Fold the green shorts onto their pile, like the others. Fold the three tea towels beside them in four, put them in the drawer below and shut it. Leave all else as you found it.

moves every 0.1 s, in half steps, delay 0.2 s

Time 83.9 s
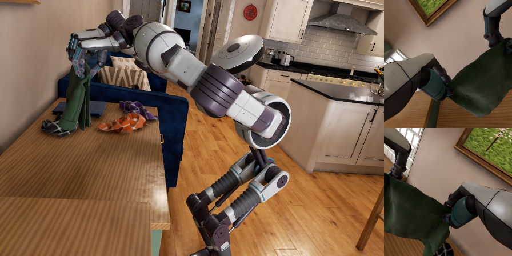C521 R384560557475595483420469448000t526543653i534565653m511561655e440566683 L408560512472595489589530535002t523460653i530438655m507438654e522541442

hold
hold
B499498499
B498494496
L501498503 B496489493
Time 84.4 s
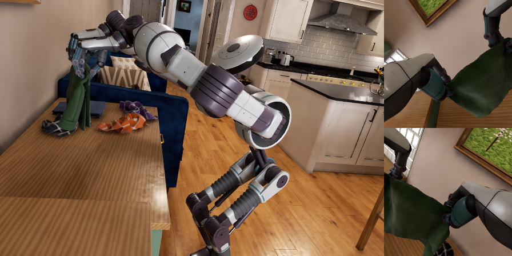C521 R384560558475595483420469448000t526543653i534565653m511561655e440566683 L408560512472595489589530534002t523460653i530438655m507438654e522541442

B495485490
B493481487
B492477484
B490473482
B489470480
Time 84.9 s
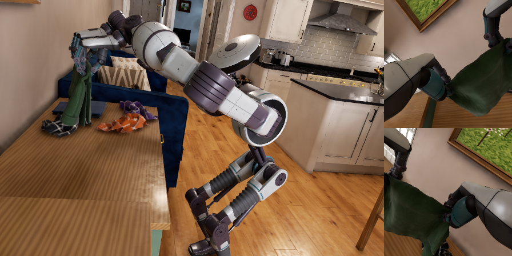C521 R381560574474595484418469451000t526543653i534565653m511561655e443566698 L404560528471595490590530531002t523460653i530437655m507438654e515541454

B488467479
B487465477
B486464476
B486462474
B486461474
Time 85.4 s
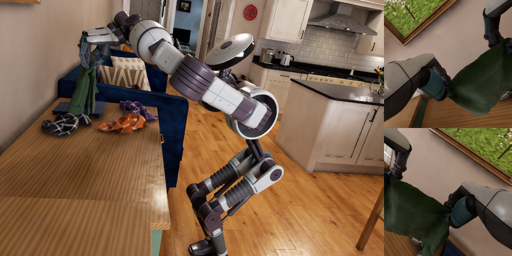C521 R379560614473595486414469459000t525543653i534565653m511561655e450566727 L397560565471595492593530523002t523460653i530437655m507438654e502541479

B485461474
B485461474
B486462474
R503498499 B486463475
B487465477
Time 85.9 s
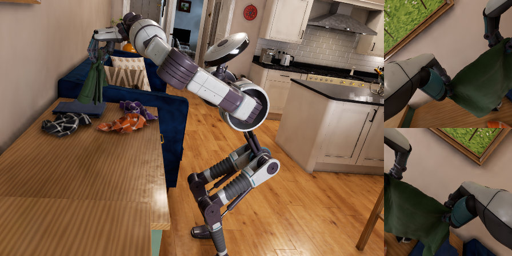C521 R380560651471595488411469466000t525543653i534565653m511561655e462566762 L393559602470595495594530515002t523460653i530437655m507438654e490541509

B488467478
B489470480
B490473482
B491477485
B493481487
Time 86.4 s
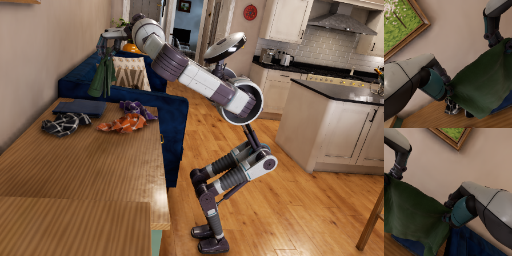C521 R384560688471595491409469474000t525543653i534565653m511562655e474566789 L393559637470595497595530507002t523460653i530437655m507438654e482541535

L500500496502500501500 B494484489
L500500496 B496488492
B498493495
hold
hold
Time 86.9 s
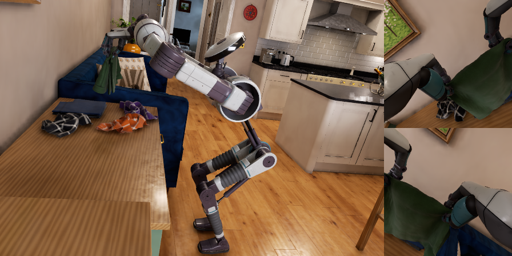C521 R386560701470595491408469477000t525543653i534565653m511562655e480566801 L394559650469595499595531504002t523460653i530437655m507438654e479542546

hold
hold
hold
hold
hold
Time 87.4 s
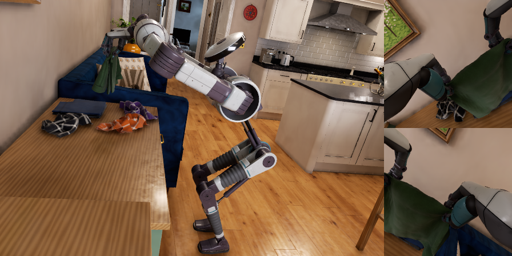C521 R386560700470595492408469477000t525543653i534565653m511562655e480566801 L394559649469595499595531504002t523460653i530437655m507438654e479542546

hold
hold
hold
hold
hold
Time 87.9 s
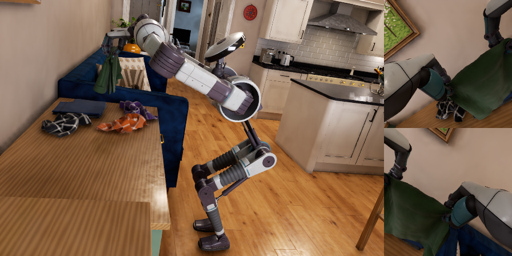C521 R386560700470595492408469477000t525543653i534565653m511562655e480566801 L394559649469595499595531504002t523460653i530437655m507438654e479542546

hold
hold
hold
hold
hold
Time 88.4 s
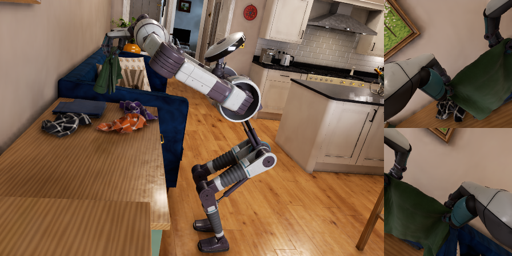C521 R386560700470595492408469477000t525543653i534565653m511562655e480566801 L394559649469595499595531504002t523460653i530437655m507438654e479542546

hold
hold
hold
hold
hold
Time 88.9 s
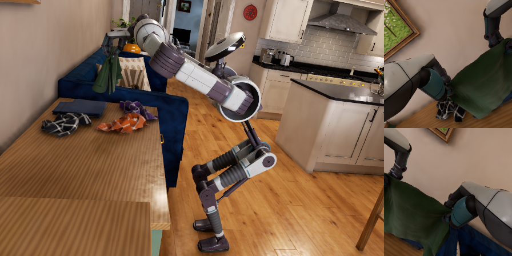C521 R386560700470595492408469477000t525543653i534565653m511562655e480566801 L394559649469595499595531504002t523460653i530437655m507438654e479542546

hold
hold
hold
hold
hold
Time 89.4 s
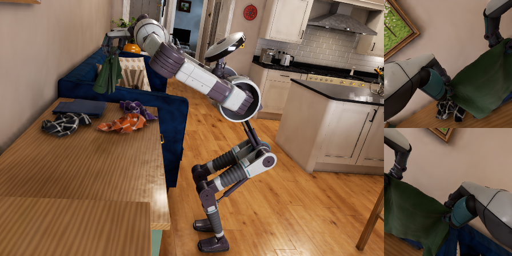C521 R386560700470595492408469477000t525543653i534565653m511562655e480566801 L394559650469595499595531504002t523460653i530437655m507438654e479542546

hold
hold
hold
hold
hold
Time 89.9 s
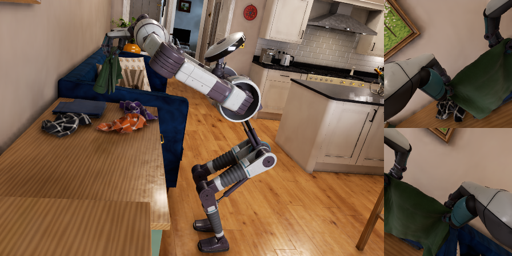C521 R386560700470595492408469477000t525543653i534565653m511562655e480566801 L394559650469595499595531504002t523460653i530437655m507438654e479542546

R490500497 L490500497499500502500
R477502497499500502500 L478502495
R461506494499500506500 L462506495500500504500
R449508494498500508500 L450508493501500507500
R439508492498500508500 L439512492500500509500e490514506
R430510492497500510500 L433514491499500511500e489514508
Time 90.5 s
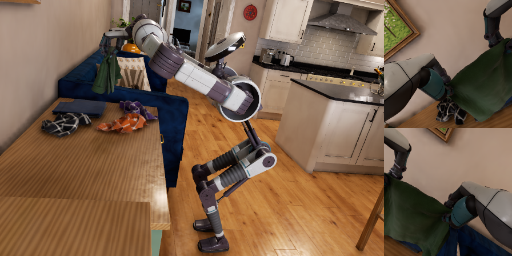C521 R380561699468594491409467477000t525543653i534565653m511562655e477567799 L388560649467594499594533504002t523460653i530437655m507438654e478544547

R428514491499500511500 L430514492498500513500e487520509
R430518492498500513500e479510483 L429516489501500512500e485526508
R431520490496500512500e480510481 L429518489501500512500e484526510
R431520490496500512500e479512480 L432520488499500511500e487524507
R430520492496500512500 L433522491498502513500e487524509
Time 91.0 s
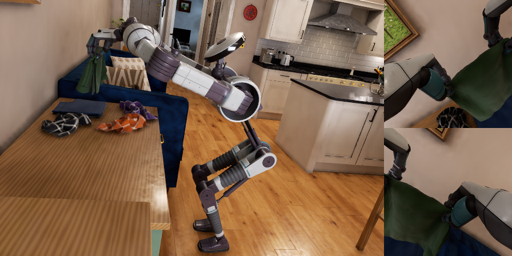C521 R362565697461591490411460477000t525543653i534565653m511562655e471570793 L370564646460591498591540504002t523460653i530437655m507438654e474549550

R433522491496500512500 L433524491500502513500e487524509
R433522491497500510500 L433524491501500512500
R433524491499500511500 L434524489499500511500
R433526491499502511500 L436528490499500511500
R435528492497502510500 L436530490500500509500e485526517
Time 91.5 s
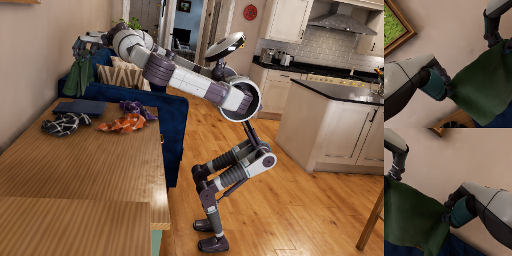C521 R343571694454588488415452478000t525543653i534565653m511562655e464574786 L352569644452588498587548504002t523460653i530437655m507438654e469555554

R437530491498500508500 L436532490500500509500e483528521
R437532491498500508500e480516474 L436532490500500509500e480526521
R437538491498500508500 L437540491500500509500
R437536491498500508500 L437536491500500509500
R445538493498500508500 L445540493501500507500
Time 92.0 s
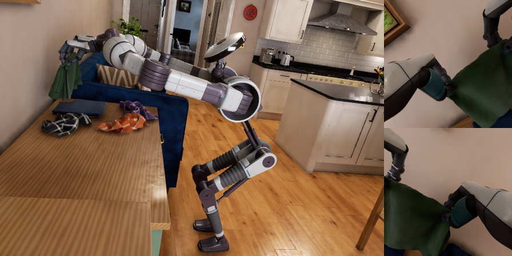C521 R324580692447584487419445479000t525543653i534565653m511562655e458578778 L333579641446584497584555503002t523460653i530437655m507438654e465563560

R452532494 L453534492501500507500e488524519
R466522496497500505500 L465524494
R478516495 L478514495500500504500
R491506500500500504500 L488506496500500504500
R498500499
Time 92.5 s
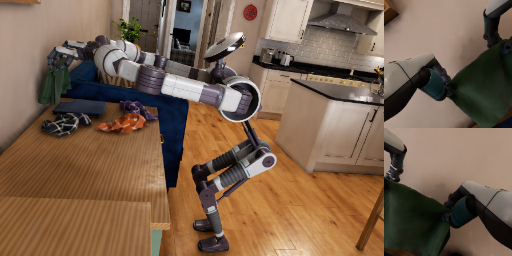C521 R313587690444582486421442480000t525543653i534565653m511562655e453583772 L322586639443582497582557503002t523460653i530437655m508438654e462569566

hold
hold
hold
hold
hold
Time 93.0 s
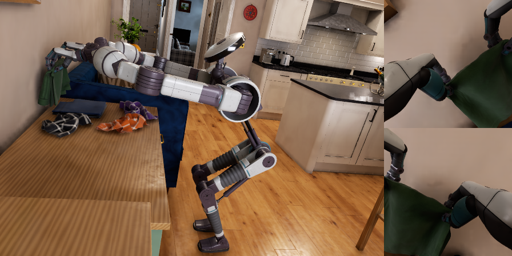C521 R312588690443581486422441480000t525543653i534565653m511562655e453584772 L321587639441581497581559503002t523460653i530437655m508438654e461569566

R500496500 L501496498
Re502494501
L501498498
hold
hold
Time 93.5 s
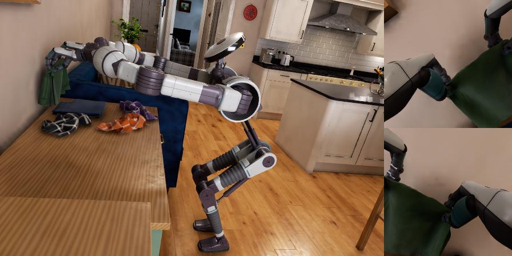C521 R312588690443581486422441480000t525543653i534565653m511562655e453583772 L321587639441581497581559503002t523460653i530437655m508438654e462569565

hold
hold
hold
hold
hold
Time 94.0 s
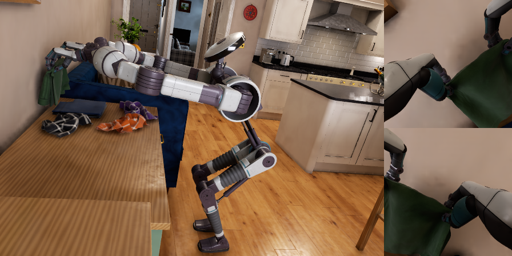C521 R312588690443581486422441480000t525543653i534565653m511562655e453583772 L321587639441581497581559503002t523460653i530437655m508438654e461569565

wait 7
R508500502 L509498500
R519502503 L517500502
R530502504 L528500503
R538504505 L538502505
R545508505498500499500e521504533 L546504507e513496471
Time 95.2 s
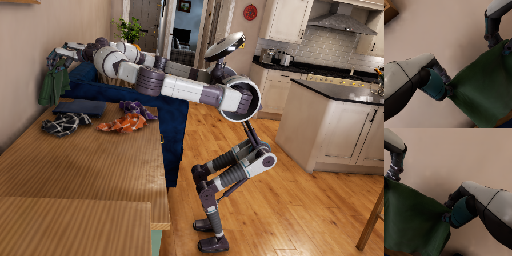C521 R315588690443581486422441480000t525543653i534565653m511562655e455584774 L324587639441581497581559503002t523460653i530437655m508438654e462569563

R550510507e526504538 L550508507e514496469
R552510508e528506539 L551508506e514500469
R552514508 L552512508500500500500e512506472
R552516508500500500500 L552516508499500502500e511506474
R550516507499498502500 L551516510e510508476
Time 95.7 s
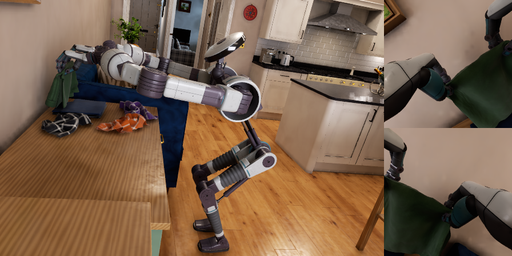C521 R328591692443581485422441481000t525543653i534565653m511562655e461586784 L336589641441581497580559503002t523460653i530437655m508438654e466570555

R549520509 L548520506e513506475
R547524508499500502500 L547520508499500502500e512508477
R547522508 L547520508e510506480
R547534508 L548534506500500500500e507518481
R544526506 L544528506e509512482
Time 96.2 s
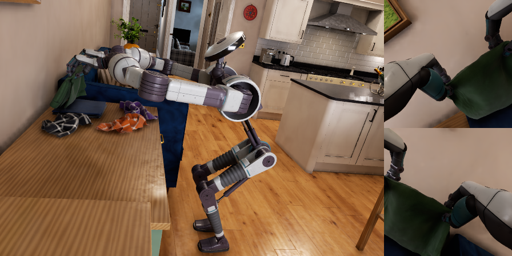C521 R341597694441579485423439481000t525543653i534565653m511562655e469590793 L349595643439579497579561503002t523460653i530437655m508438654e468572549

R543532508500498500500 L542532505499500502500e509514482
R541534507499498502500 L541532507
R539538506499500502500 L540538509
R533534505 L533534505501500503500
R527530505499500502500 L528530503
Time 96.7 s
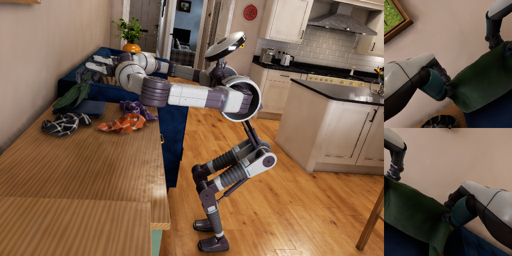C521 R352605696440578484424438481000t525543653i534565653m511562655e476594799 L360603645438578497578562503002t523460653i530437655m508438654e470577545

R519524503 L520524501e503508495
R514518503 L514516503
R508508502
L504504502
hold
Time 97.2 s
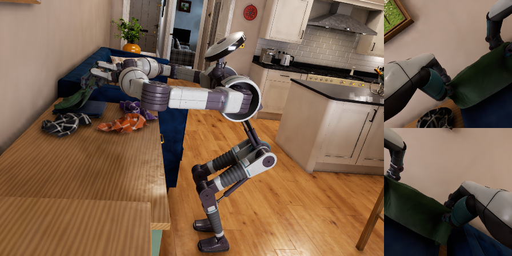C521 R357610697439578484424437482000t525543653i534565653m511562655e480597802 L365609646437578498578563503002t523460653i530437655m508438654e471580543

L500500500
hold
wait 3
R504504500 L504504500
R508510502 L511510501
R514518503501500503500 L515516501499500502500
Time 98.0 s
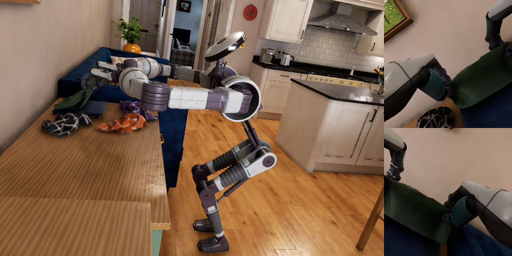C521 R357611696439578484424437481000t525543653i534565653m511562655e480597802 L366610646437578497578563503002t523460653i530437655m508438654e471580543

R519524503 L519522503
R523532503 L522528505
R524534505 L524532505e502516496
R524536505 L525534504501500503500e502516496
R525538504501500503500e516508513 L523534503e503518495
